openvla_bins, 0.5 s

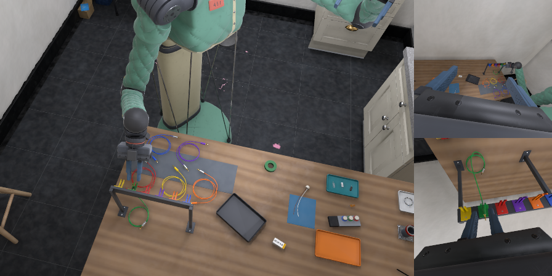R -261 139 1183, -9 96 27, 100 10 -1, 24. L 430 -360 950, -55 83 -4, -82 -53 22, 110. Camera 1358, 4 -50 -87

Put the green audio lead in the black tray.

126 147 130 123 128 132 55 128 128 128 128 128 128 255
